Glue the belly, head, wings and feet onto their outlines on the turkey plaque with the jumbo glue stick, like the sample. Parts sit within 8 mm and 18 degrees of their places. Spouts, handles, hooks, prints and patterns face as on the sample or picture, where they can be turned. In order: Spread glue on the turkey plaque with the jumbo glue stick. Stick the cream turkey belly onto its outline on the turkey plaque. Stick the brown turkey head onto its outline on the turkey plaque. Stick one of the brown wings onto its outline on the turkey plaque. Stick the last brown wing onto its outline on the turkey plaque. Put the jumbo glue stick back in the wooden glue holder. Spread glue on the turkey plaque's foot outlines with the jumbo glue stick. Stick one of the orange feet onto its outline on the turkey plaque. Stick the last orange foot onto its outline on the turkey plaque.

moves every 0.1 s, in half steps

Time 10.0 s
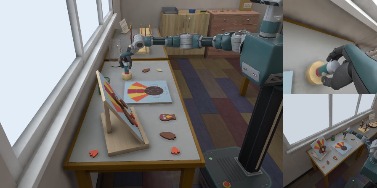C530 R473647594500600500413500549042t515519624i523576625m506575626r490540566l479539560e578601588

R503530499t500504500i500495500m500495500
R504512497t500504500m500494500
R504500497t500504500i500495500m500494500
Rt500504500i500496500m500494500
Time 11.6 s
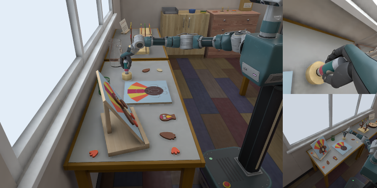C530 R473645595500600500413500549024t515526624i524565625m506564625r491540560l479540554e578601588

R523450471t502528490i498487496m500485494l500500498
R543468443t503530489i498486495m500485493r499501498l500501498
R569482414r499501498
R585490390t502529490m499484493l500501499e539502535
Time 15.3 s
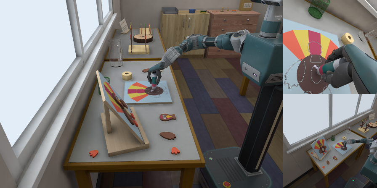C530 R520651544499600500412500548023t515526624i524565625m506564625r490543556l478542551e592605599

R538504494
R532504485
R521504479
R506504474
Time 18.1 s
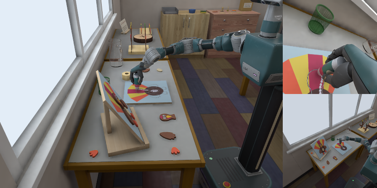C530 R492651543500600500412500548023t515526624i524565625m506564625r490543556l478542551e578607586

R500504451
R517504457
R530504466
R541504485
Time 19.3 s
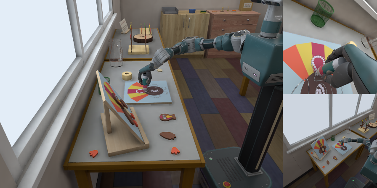C530 R504651541500600500412500548023t515526624i524565625m506564625r490543556l478542551e583608591

R447504516
R453504506
R461504492
R480504477
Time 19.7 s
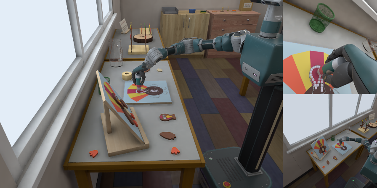C530 R495651542500600500412500548023t515526624i524565625m506564625r490543556l478542551e579608587

R500504469
R522504477e500500500
R538502490e511496514
R536494495
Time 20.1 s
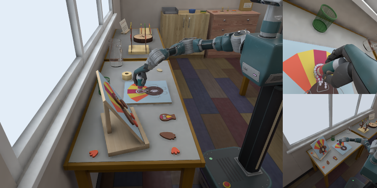C530 R498651538500600500412500548023t515526624i524565625m506564625r490543556l478542551e578608586

R530484488
R551482460
R576490437
R567508446
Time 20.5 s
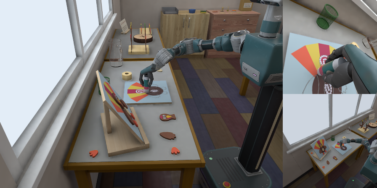C530 R509649530500600500412500548024t515526624i524565625m506564625r490543556l478542551e579608587

R537520474
R530516499
R542506510
R554504509
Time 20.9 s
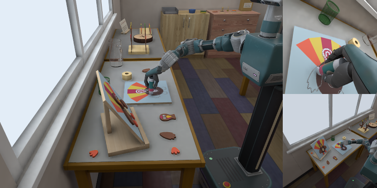C530 R516651530499600500412500548023t515526624i524565625m506564625r490543556l478542551e581610588

R554504500e518494522
R548504488
R540504477
R526504470
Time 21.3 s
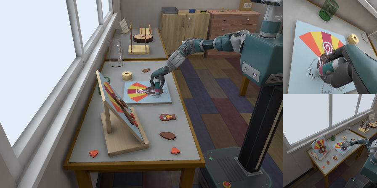C530 R524651527499600500412499548023t515526624i524565625m506564625r490543556l478542551e583610590

R513504464
R497504465
R482504469
R469504482
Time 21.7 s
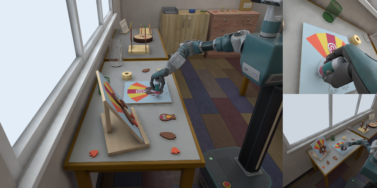C530 R523651521500600500412500548023t515526624i524565625m506564625r490543556l478542551e579612585

R462504497
R460504514
R462504523
R474504530
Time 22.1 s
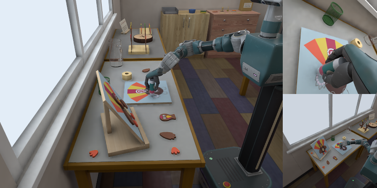C530 R515651524500600500412500548023t515526624i524565625m506564625r490543556l478542551e578611584

R490504529
R515504514
R534504499
R546504487e508498511
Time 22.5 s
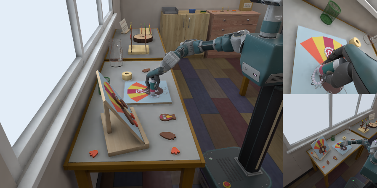C530 R517651526500600500412500548023t515526624i524565625m506564625r490543556l478542551e580611586

R546502487
R532492489
R514482494
R504482497i498487496m499484492
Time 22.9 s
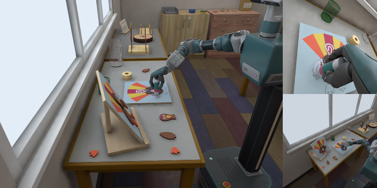C530 R523649524500600500412500548024t515526624i524565625m506564625r490543556l478542551e580610587

hold
R503496499
hold
hold
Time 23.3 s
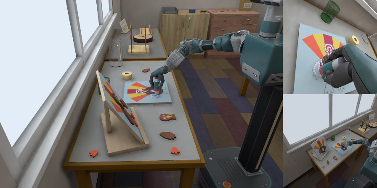C530 R523649524500600500412500548023t515526624i524565625m505563625r490543556l478542551e580610587

R478500554
R456500608
R446498636
R453500617
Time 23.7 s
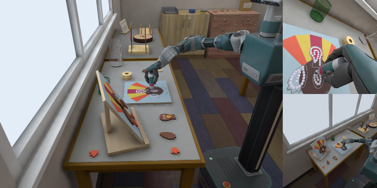C530 R514649544500600500412500548023t515526624i524565625m505563625r490543556l478542551e588606596

R468510578
R485518544e520486519
R506516529e523486520
R522504533
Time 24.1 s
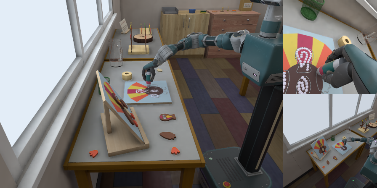C530 R512651554500600500412500548023t515526624i524565625m505563625r490543556l478542551e593603601

R537504538
R544504537
R548504526
R546504511
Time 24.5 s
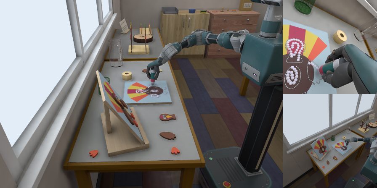C530 R520651561499600500412499548023t515526624i524565625m505563625r490543556l478542551e601599607

R541504493
R534504481
R520504472
R506504465
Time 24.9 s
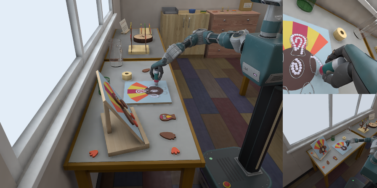C530 R524651558499600500412499548023t515526624i524565625m505563625r490543556l478542551e603598608

R487504463
R474504463
R462504473
R457504483
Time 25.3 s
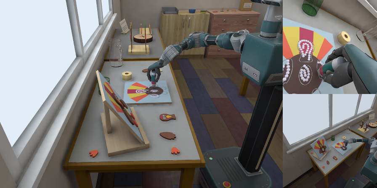C530 R518651552500600500412500548023t515526624i524565625m505563625r490543556l478542551e597602603

R463504498
R476504508
R504504515
R529504519
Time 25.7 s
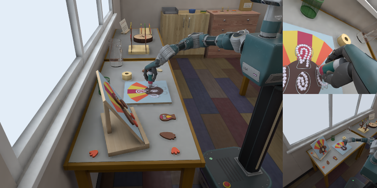C530 R514651554500600500412500548023t515526624i524565625m505563625r490543556l478542551e595603602

R546504520
R548502521t501529489i498486496
R533492514
R516482503
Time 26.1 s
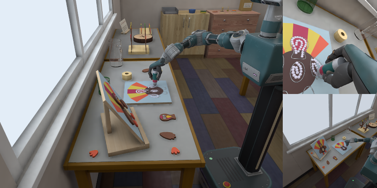C530 R522650558500600500412500548023t514526624i523565625m505563625r490543556l478542551e601600607

R505482498
hold
hold
hold
R491476505
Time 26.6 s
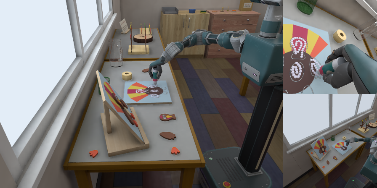C530 R522649558500600500412500548023t514526624i523565625m505563625r490543556l478542551e602599607

R477456515
R446448538
R417458560
R399470573e469498482
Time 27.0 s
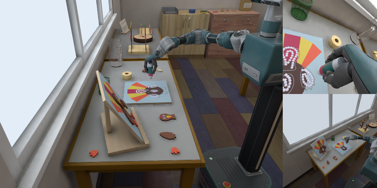C530 R512640565500600500412500548023t514526624i523565625m505563625r490543556l478542551e599598606

R395478578e459500475
R395486578502502501500e453504468
R395490578e444508459
R393498577e440508450
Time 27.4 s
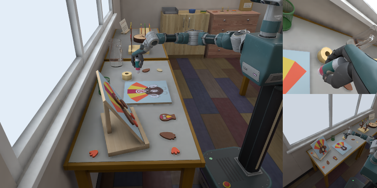C530 R493637579501600500413501549023t514526624i523565625m505563625r490543556l478542551e590598600

R399504575e433504442
R420514559
R447520541
R475516519
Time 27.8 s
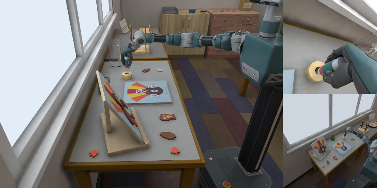C530 R474640594501600499413501549023t514526624i523565625m505563625r490543556l478542551e578599589

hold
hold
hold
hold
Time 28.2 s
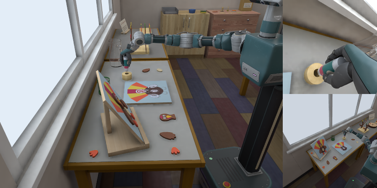C530 R473641595500600500413500549023t514526624i523565625m505563625r490543556l478542551e578599588

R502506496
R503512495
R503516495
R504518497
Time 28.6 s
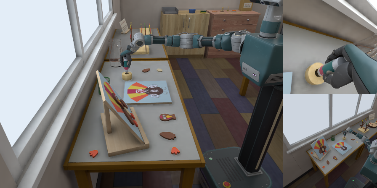C530 R472643594500600500413500549023t514526624i523565625m505563625r490543556l478542551e578600588

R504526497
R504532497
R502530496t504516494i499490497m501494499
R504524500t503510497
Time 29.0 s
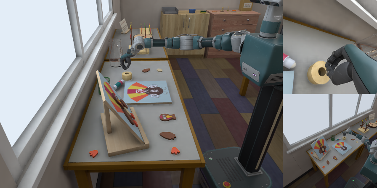C530 R472649594500600500413500549000t515547618i522554622m505552620r490543556l478542551e578603588

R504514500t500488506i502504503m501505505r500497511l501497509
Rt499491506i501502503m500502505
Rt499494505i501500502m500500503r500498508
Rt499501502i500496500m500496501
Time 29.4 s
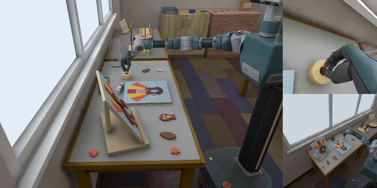C530 R473651594500600500413500549003t515538624i524557626m506555625r490540565l479539559e578603588

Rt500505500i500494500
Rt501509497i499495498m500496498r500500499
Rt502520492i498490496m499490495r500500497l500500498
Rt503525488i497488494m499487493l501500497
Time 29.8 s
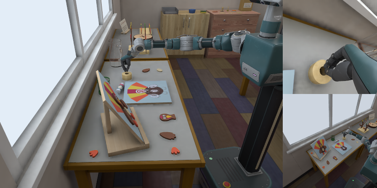C530 R473651594500600500413500549000t515543624i523551625m506551625r490540566l479539560e578603588

Rt502515494i498493497m499492496r500500497
Rt501505499i499497499m501498499r500500497l501501497
Rt500501500i499500500l500500498
Rt499488502i502512503m500495493l500500499
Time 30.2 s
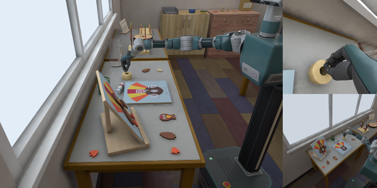C530 R473651594500600500413500549000t516546623i524553625m505547624r490540562l479539556e578603588

Rt498470504i499529504m499490475r500500501l500500501
Rt497454502i495542500m499494460r500500503
Rt499456498i494536496m501502465r500501503l500500502
Rt500470496i495522495m501507478r500501503
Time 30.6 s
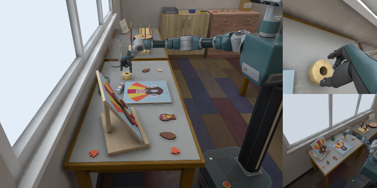C530 R473651594500600500413500549047t514503626i521592628m505540584r490540563l479539557e578603588

Rt501484497i495514496r500500502l500500502
Ri496509497m501501496r500500502l500500502
hold
Rl500500501
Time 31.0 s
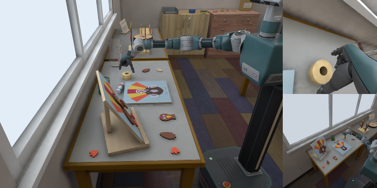C530 R473651594500600500413500549071t515488623i516605624m506544575r490540566l479539559e578603588

hold
R515494505500494500500t500510502i500495502
R537488516500484500500t500516501i500489501
R570490534500470500500t500515499i500489501
R602500550498454499500t500510494i500489497
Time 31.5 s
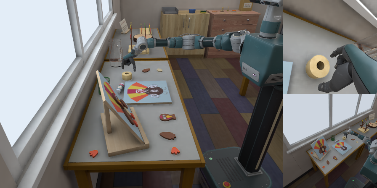C530 R479650597500600501408500540052t515502624i516595625m506543574r490541566l479539559e585603595

R624510561498444499500t500509488i500488488
R631516564498440499500t500510485i500486483
R632520563498440499500t501508494i500494496
R628522561496440498500t500509498i501492497m500500498r500500498l500500499
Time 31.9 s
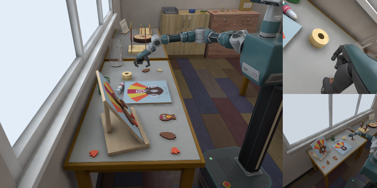C530 R504653610500600501400500501032t516515610i515579612m506543574r490541566l479539559e610595612

R624524561496442500500t500501497i500499497m499500500r499500500l501500500
R621526562497442501500t500505497i501495496m500500499r500500499l500500499
R612530557499448502500t500510497i501491497m500500497r500500497l500500498
R585534544499460502500t500497498i500503498m500500501r500500501l500500501
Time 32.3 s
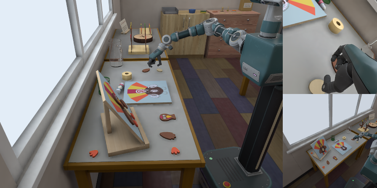C530 R525658621500600500406500467024t516520608i516575610m506543573r490541565l479539559e624582616

R556532527498474499500t500496498i499504498
R528518511t500493499i499507499r500500502
hold
R503498499500500500500
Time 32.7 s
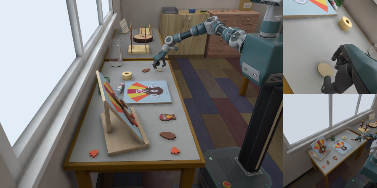C530 R534663626500600500412500452029t516517607i516578608m506543574r490540566l479539560e625581616

hold
hold
R498518499500494500500
R495536502500488500500
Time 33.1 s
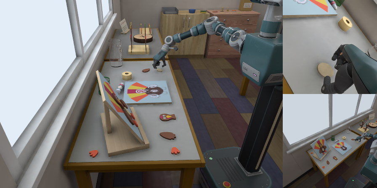C530 R534664626500600500413500451029t516516607i516578608m506543574r490540566l479539560e624582616

R495544502500488500500
R499534502
R504518497
hold
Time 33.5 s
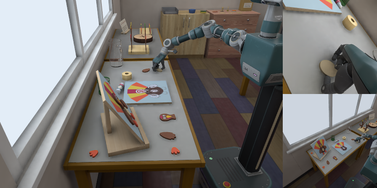C530 R533670627499600500415499447029t516517607i516578607m506543574r490540566l479539560e621587615

R504514497
hold
Rt500498501
R504512497t501505500i501495501
R504506497
R504504497
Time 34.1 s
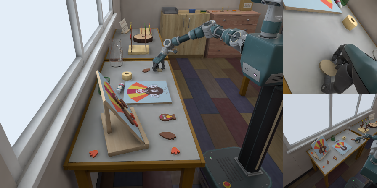C530 R533670627499600500415499447024t516520606i517575607m506543574r490540566l479539560e621587615

Rt500503500i500496501
Ri500496501
Ri500496501
R505498498t500498500i500499500
R505490498t500501499i500498499m500500498r500500498l500500498
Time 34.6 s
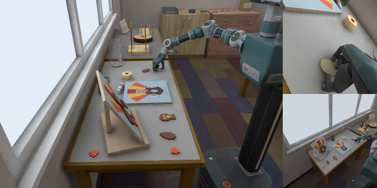C530 R533670627499600500415499447021t516521607i517571607m506543574r490540566l479539560e621587615

R504476491t500504499i500496499m500500497r500500497l501500497
R499456479500494500500t500505499m500500497r500500497
R495448451500484500500t501506499i501494499m500500497r500500497l501501497
R488454412500470500500t501504499i501496499m500500497r500500497
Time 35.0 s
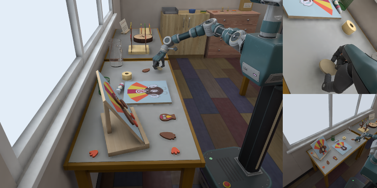C530 R533663623500600500418500443020t516522606i517570607m506543571r490540563l479539556e623584616

R484464383500462500500t500502500i500498500m500500497r500500497l500500498
R480474372500456500500m500500497l500500498
R481482370500456500500r500501498l500501499
R482490369500456500500m500501499
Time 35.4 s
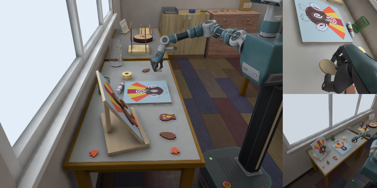C530 R529658599500600500438500422020t517522607i517571608m506543567r490541560l479540554e620587615

R482492369497456501500e452540485
R482494369497456501500e442544478
R479494370500456500500
R484500370500456500500
